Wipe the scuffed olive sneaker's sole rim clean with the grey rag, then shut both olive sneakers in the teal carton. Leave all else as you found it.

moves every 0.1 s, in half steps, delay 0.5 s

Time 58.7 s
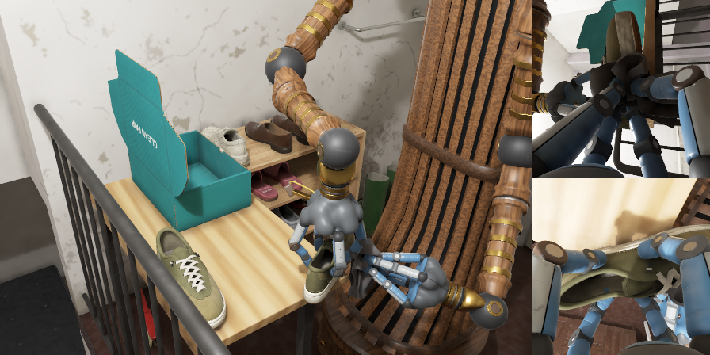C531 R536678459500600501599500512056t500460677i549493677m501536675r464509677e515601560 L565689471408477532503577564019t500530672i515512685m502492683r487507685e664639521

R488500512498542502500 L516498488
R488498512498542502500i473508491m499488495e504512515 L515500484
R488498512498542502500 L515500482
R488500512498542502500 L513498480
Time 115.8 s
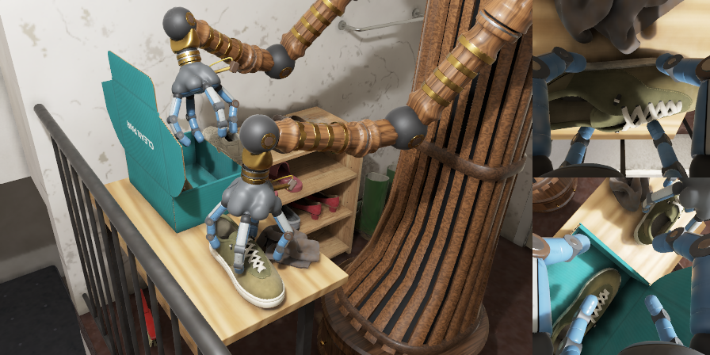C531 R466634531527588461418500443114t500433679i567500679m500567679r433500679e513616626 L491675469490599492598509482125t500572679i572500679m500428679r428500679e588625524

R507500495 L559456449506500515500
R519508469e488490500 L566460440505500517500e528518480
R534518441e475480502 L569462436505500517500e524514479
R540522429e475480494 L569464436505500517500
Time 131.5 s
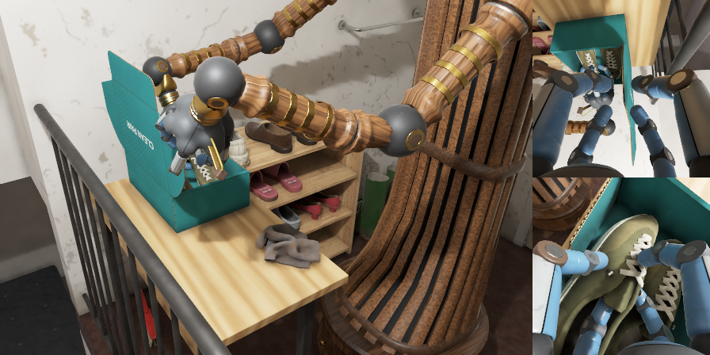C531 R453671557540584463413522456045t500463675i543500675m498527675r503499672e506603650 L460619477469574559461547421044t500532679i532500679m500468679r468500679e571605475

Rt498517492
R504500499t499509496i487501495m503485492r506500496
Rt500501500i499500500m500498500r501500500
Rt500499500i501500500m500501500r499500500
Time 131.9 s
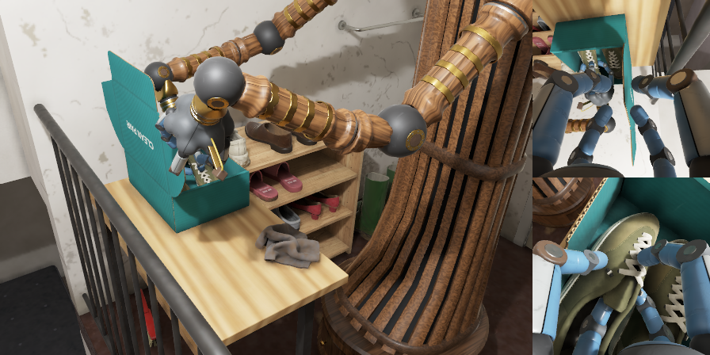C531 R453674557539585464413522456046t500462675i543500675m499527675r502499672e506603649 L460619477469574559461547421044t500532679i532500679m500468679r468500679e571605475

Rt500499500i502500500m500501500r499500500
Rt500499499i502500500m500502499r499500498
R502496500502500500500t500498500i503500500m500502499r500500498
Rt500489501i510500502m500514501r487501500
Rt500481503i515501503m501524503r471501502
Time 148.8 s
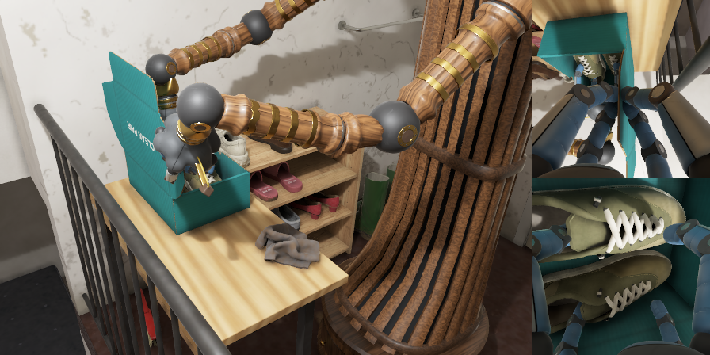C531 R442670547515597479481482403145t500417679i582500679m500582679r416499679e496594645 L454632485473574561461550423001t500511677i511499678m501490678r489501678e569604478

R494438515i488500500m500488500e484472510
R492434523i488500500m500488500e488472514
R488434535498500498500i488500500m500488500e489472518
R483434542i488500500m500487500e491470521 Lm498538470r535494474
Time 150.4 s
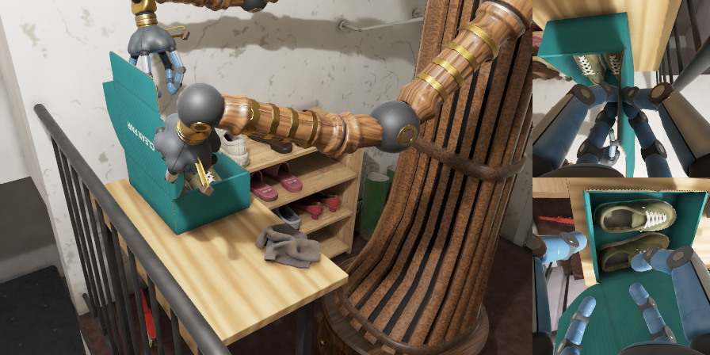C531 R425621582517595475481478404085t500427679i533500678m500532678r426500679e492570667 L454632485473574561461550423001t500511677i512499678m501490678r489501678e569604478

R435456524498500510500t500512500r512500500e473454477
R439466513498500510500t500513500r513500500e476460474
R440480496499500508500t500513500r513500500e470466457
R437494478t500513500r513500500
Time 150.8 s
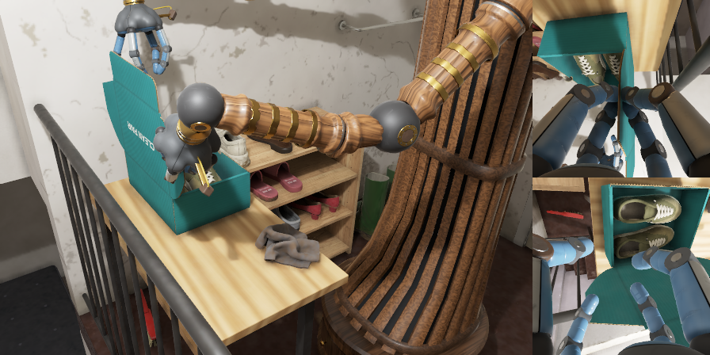C531 R413609592514595473484476404071t500442679i533500679m500532679r438500679e489562668 L454632485473574561461550422001t500511677i512499678m501490678r489501678e569604478

R438508456t500506500r513500500 Lt501475481m497538469r535492473
R443522440t500506500r508500500
R460522447501500504500r506500500
R484510473t500506498i492500497m500492497r508500497
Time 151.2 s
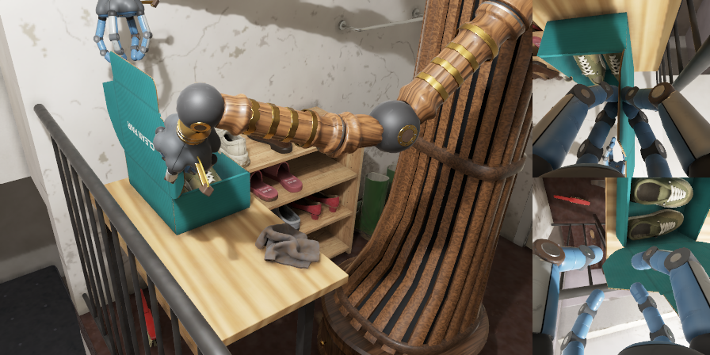C531 R398603595509595472486473405055t500458679i532500679m500532679r453500679e483553663 L454632485473574561461550422001t500511677i512499678m501490678r489501678e569604478

Rt500501500i499500500m500500499r503500500
Ri501500500m500501500r502500500
R506500501r499500501
hold
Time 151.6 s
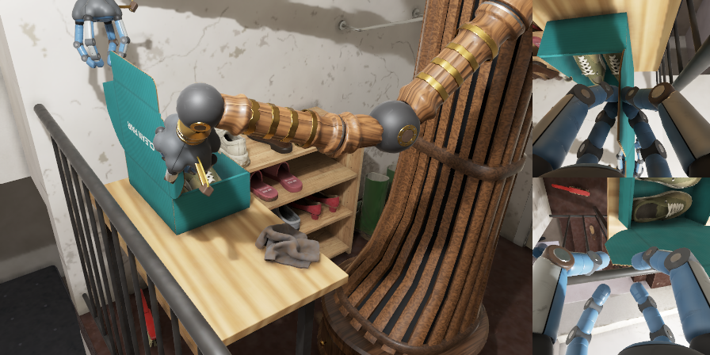C531 R385606584510595472486473405046t500467679i532500679m500532679r464500679e476549645 L454632485473574562461550423001t500511677i511499678m500490678r489501678e569604478

hold
R505498495 Lt501475482i465503473r534491474
hold
hold
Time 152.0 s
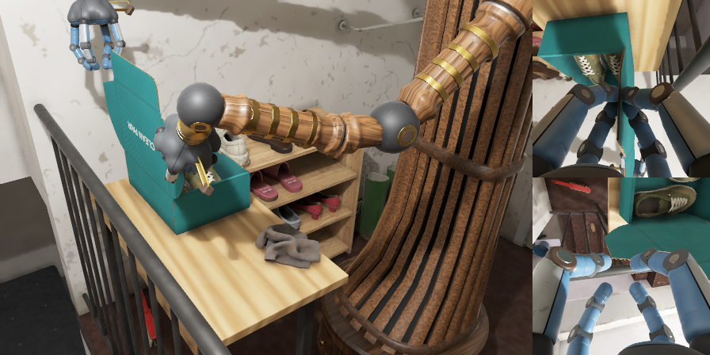C531 R385606584508596472486473405044t500468679i531500678m500532678r468500679e476549645 L454632485473574561461550422001t500511677i511499678m501490678r489501678e569604478

hold
R507526493498504500500
R508554487498506500500e503526484
R508558485e505524485
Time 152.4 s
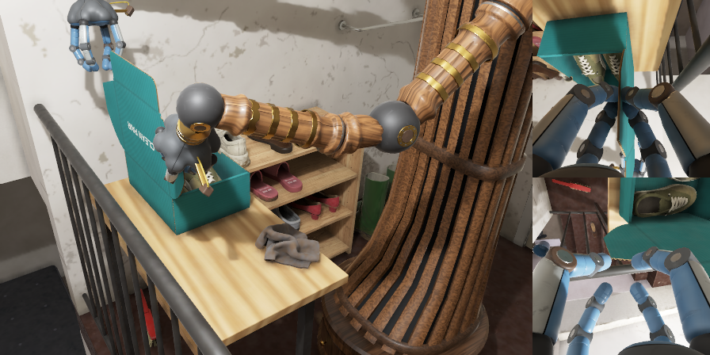C531 R385607584508596472486473405045t500468679i532500678m500532679r468500679e476549645 L454632485473574562461550423001t500511677i511499678m501490678r489501678e569604478

R510546487500502502500
R512544488
R512542490
R509526491
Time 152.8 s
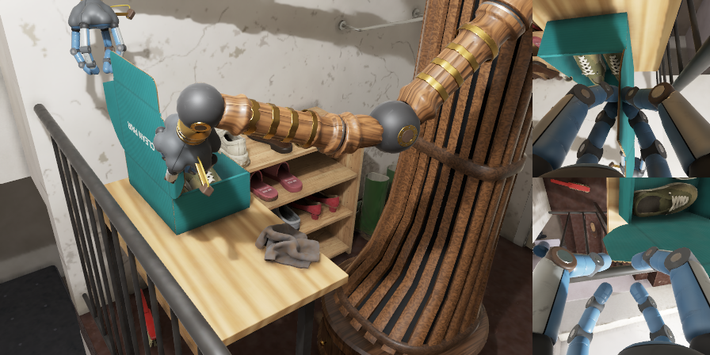C531 R385611583508595471484473405045t500468679i532500678m500532679r468500679e476551645 L454632485472574561461550422001t500511677i512499678m501490678r489501678e569604478

R507506497
hold
hold
hold
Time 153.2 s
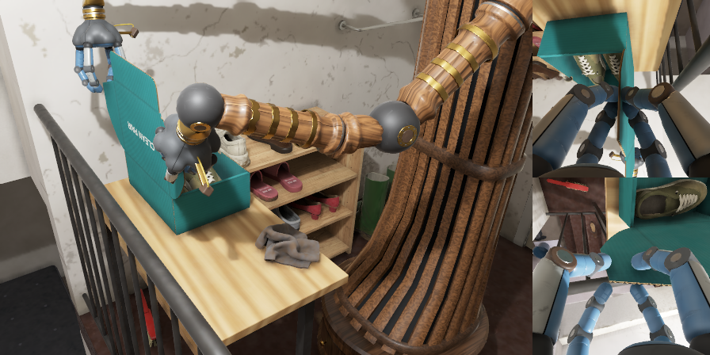C531 R386624580507595471483472405045t500468679i532500678m500532679r468500679e478558644 L454632485473574561461550422001t500511677i512499678m501490678r489501678e569604478

hold
R504494501
hold
R506494501 Lt501475481i465504473m496539468r534490474
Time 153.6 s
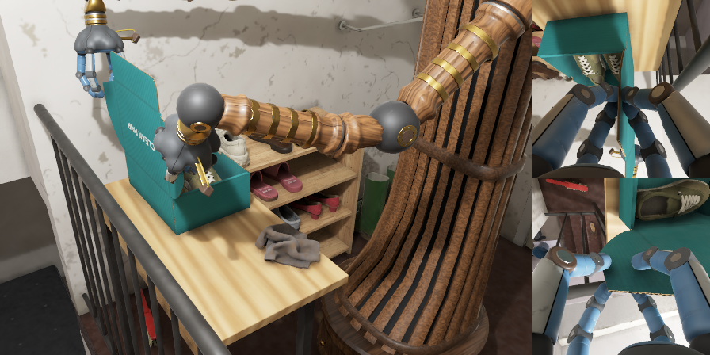C531 R387625579507595471483472405045t500468679i532500678m500532679r468500679e478559644 L454632485473574561461550423001t500511677i512499678m501490678r489501678e569604478

R506496501
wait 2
Rt500505500i496500500m500496500r505500500
Rt500506500m500495500
Rt500506500i496500500r505500500
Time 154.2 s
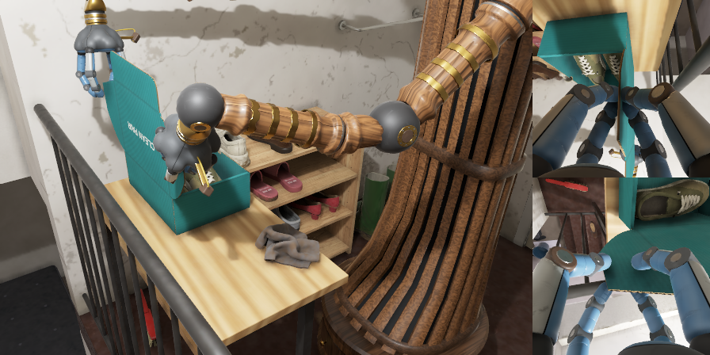C531 R387624580507595471483472405045t500468679i532500678m500532679r468500679e478559644 L454632485473574561461550423001t500511677i512499678m501490678r489501678e569604478

Rt500506500i496500500m500495500r506500500
Rt500506500i496500500m500495500r505500500
Rt500506500i496500500m500495500r506500500
Rt500506500i495500500m500495500r506500500
Rt500506500i495500500m500495500r506500500
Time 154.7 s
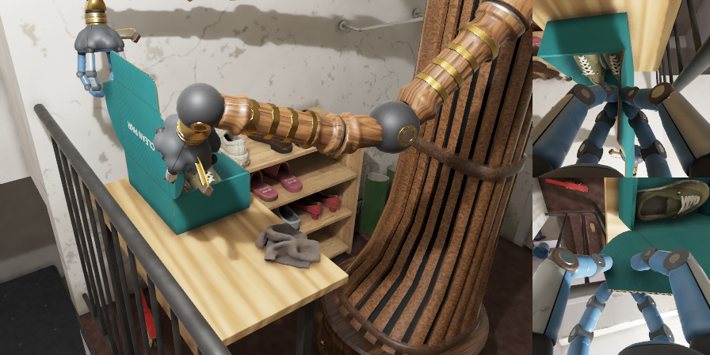C531 R387624580507595471483472405037t500472679i529500679m500529679r471500679e478559644 L454632485473574561461550423001t500511677i512499678m501490678r489501678e569604478

Rt500506500i495500500m500495500r506500500
Rt500506499i495500500m500494500r506500499
Rt500501499i495500500m500494499r506500499
Ri495500500m500494499r506500499
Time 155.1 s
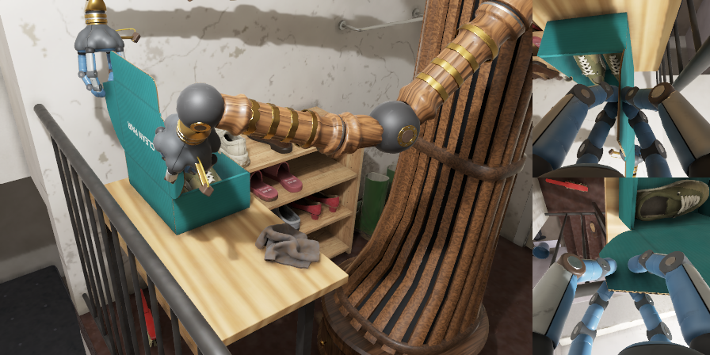C531 R387624580507595471483472405025t500479679i525500679m500524679r477500679e478559644 L454632485473574561461550423001t500511677i512499678m501490678r489501678e569604478

Ri495500500m500494500r501500500
Ri495500500 Lt501475482i465504474r534489474
Ri494500500 Lt501475482
Rt500508496i489500493m500489493r513500493 Lt501475482
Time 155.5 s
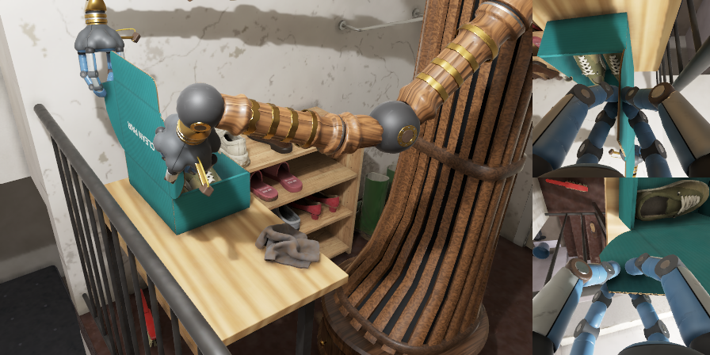C531 R387624580507595471483472405013t500486679i520500679m500518679r484500679e478559644 L454632485473574561461550422001t500511677i512499678m501490678r489501678e569604478

Rt500517490i476500483m501476483r526500484 Lt501475482
Rt500524484i465500472m501465472r537500473 Lt501475482
Ri468502475 Lt501475481r534488474
Ri469502476r533499474
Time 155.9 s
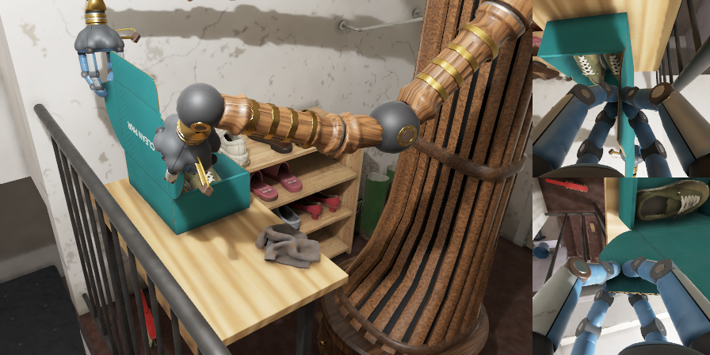C531 R387624580507595471483472405010t500484679i516500680m500513680r486500679e478559644 L454632485473574561461550423001t500511677i512499678m501490678r489501678e569604478

Rr533499475
hold
hold
Ri470503477 Lt501475481i465505474m496540467
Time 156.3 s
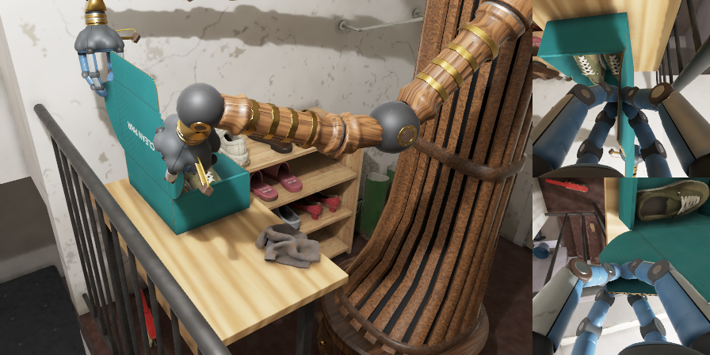C531 R387625580507595471483473405003t500488677i511499677m500511678r489500677e478559644 L454632485473574561462550422001t500511677i512499678m501490678r489501678e569604478

Lt501475481
Lt501475481
Lt501475481
Lt501475481
Lt501475481
Ri470504477r533499474 Lt501475481
Lt501475481m495540467
Lt501475481
Ri471505478 Lt501475481
Lt501475481
Lt501475481
Lt501475481i466505474r534487474
Lt501475481
R504492501 Lt501475481
Lt501475481
Ri471506478r534499473 Lt501475481
Lt501475481
Lt501475481
L504498501500500500500t501475481
R511492506496512497500i471507479m500466473 L513498506498488502500t501475481
R522492512493528493500 L524496516497476504500t502475481
R530494515493534491500 L531496523497468504500t502475481
R532494515491536491500e519522533 L528496525498464502500t502475481
R533494509491536492500 L526498526500462500500t502475481
R531496507491536492500i471509479r534497474 L522500528502462500500t502475481m495540466
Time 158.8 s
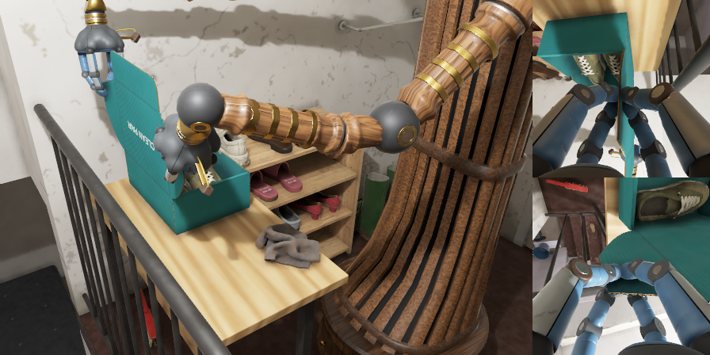C531 R387624580507595471482472406003t500488677i511499677m500511678r489501677e478559644 L454632485472574561462550422001t500511677i512499678m501490678r489501678e569604478

R532496503491536492500 L520500529500464500500t502475481
R534498501491536492500 L517500531500464500500t502475481
R535496499491534492500 L515500535500462500500t502475481
R535496496491534494500e530532527 L512500536500462502500t502475481
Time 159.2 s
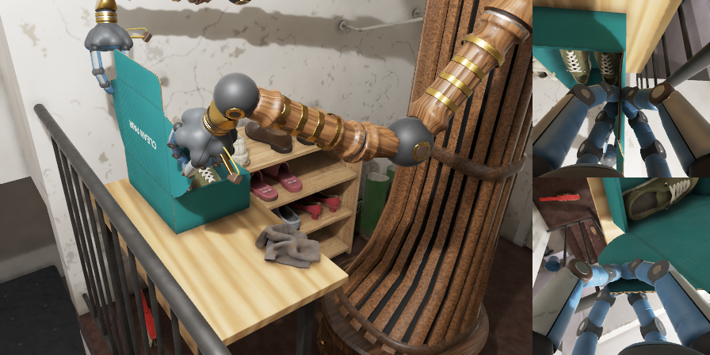C531 R393624583503593464454469417003t500489676i511499677m500511678r490501677e484566656 L459631490454575548486547413001t500511677i512500678m501490678r489501678e583619487

R535496494491536494500 L510498536500464502500t502475481m494540466
R535496494490536496500 L508498536500464500500t502475481
R536496492490536496500 L506498537500462500500t502475481
R534496489492534497500t501520486i472509479r534497473 L504500539498464500500t502475481
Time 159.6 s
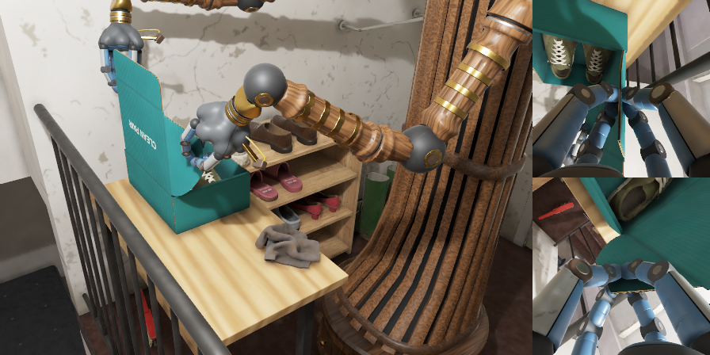C531 R399624584497591459432468434002t500489676i511499677m500511678r490501677e492574664 L463632495443575533511547413001t500511677i512500678m501490678r489501678e593627495

R532496487494534499500e529532511 L502500539498464502500t502475481
R533496485496536501500e527530508 L500500536500464502500t502475481
R533496483498536502500e524530504 L498500536500464500500t502475481
R531496481498534502500e521530497 L496498538498464500500t502475482i466505475
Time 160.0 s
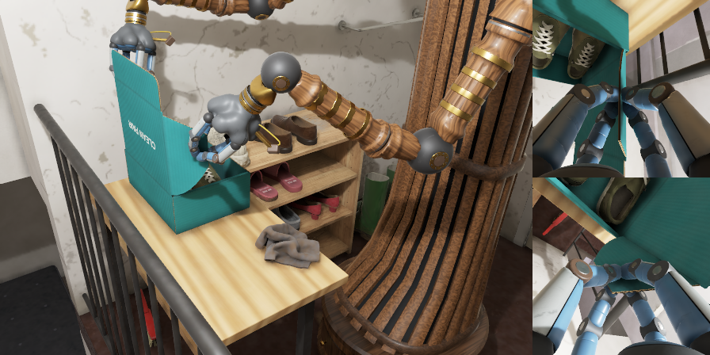C531 R405624584487589457416468457003t500489676i511499677m500511678r490501677e500582670 L464631501435575516535548420001t500511677i511499678m500490678r489501678e600631502

R531498481496534501500e521532493 L494500538498462502500t502475482r534486474
R535500483496534501500t501520487i473510480e524534492 L496504538497464506500t502476482
R537502486495534503500e528538490 L498506540495466507500t502476482
R537504484495534505500e529542486 L500508540494466509500t502476482
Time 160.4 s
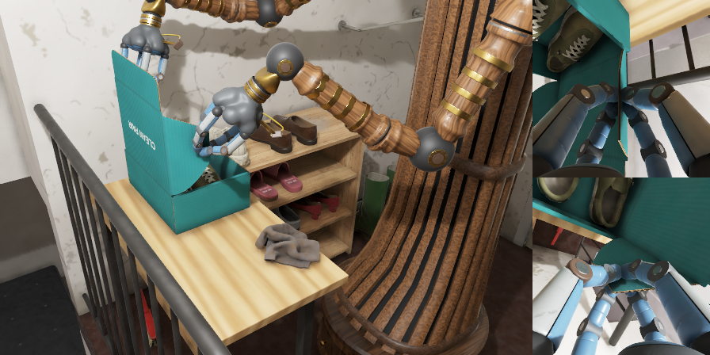C531 R411624582476589461407467482003t500489676i511500677m499511678r490501677e506588673 L464632507433574497556548432001t500511677i511499678m500490678r489501678e601632508

R537506486495532505500e531542485 L500512538494466511500t502476482
R536510488495528505500e533542485 L502516537492470513500t502476482
R538520502492518509500e553548496 L511524532487480520500t502476482
R542532517492506513500e579556511 L526534528481492527500t502476482i467506475
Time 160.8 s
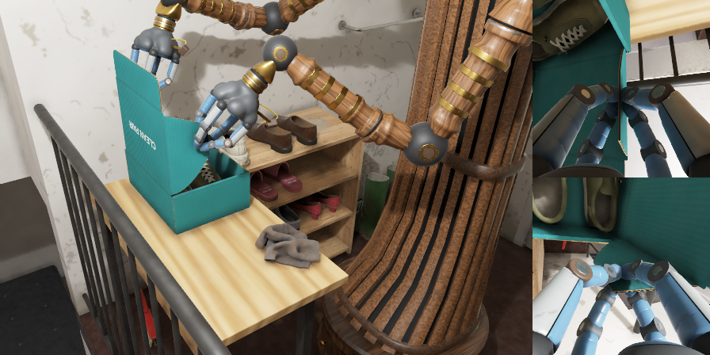C531 R417625579466588467406466508003t500489676i511500677m499511678r490501677e512595671 L463632514435572477571549449001t500511677i511499678m500490678r488501678e600631514

R545538525490500513500e595558513 L532542525479500531500t502476482
R543544523490498513500e598556508 L531548523477502531500t502476482
R537550522492498513500e599552504 L527552521475502530500t502476482
R533552520492498511500e595546499 L523554518477502531500t502476482
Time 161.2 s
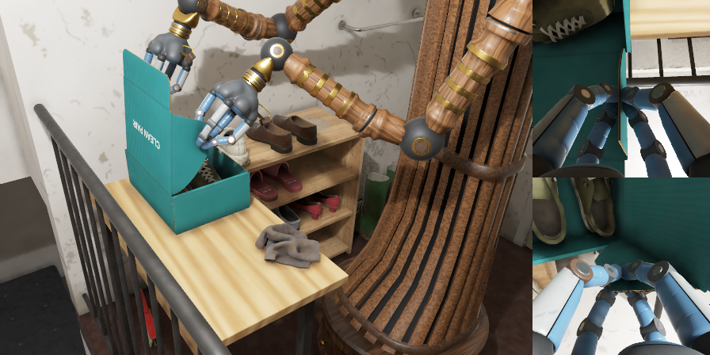C531 R423628578456585472411464528003t500489677i511500677m499511678r490501677e520604669 L463635521434562458575554463001t500510677i511499678m500490678r488501678e601632519

R526546512495500507500t501520485i474510481m501465472r535496472e574532496 L516546515482502525500t502476482
R517536507497500506500 L511534510485502516500t502476482
R512530504499498504500 L507528505488502512500t502476482
R510528502498498502500t501520486i475511482m502466473e509486532 L505526505490502513500t502476482
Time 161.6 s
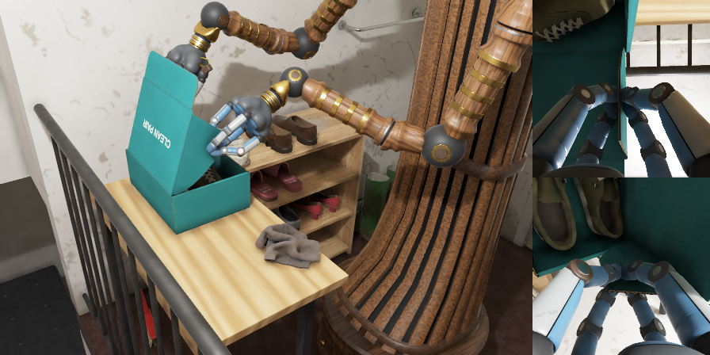C531 R431637583447578466416457532003t500489677i510500677m499511678r489501677e542617671 L469644525423538449562563454001t500510677i511499678m500490678r488501678e617637518

R510526504498498502500e485452568 L505524505492502511500t502476482
R510518504e479454557 L503516505495502505500t502476482r534485474
Re484476524 Lt502476482
L500502500498502500500t502476482
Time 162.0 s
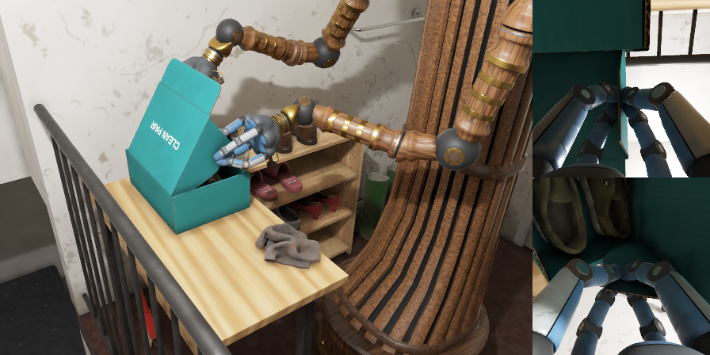C531 R435644586442573463419452534002t500489677i510500677m498511677r489501677e556622670 L472651527418520446552566446001t500510677i511499678m500490678r488501678e623638518

Rt501520486i476511483 Lt502476482
Lt502476482
Rt500516490i482504489m502473481r528497480 Lt502476482
Rt500505497i494503496m501490494r510499494 Lt502476482i467507476
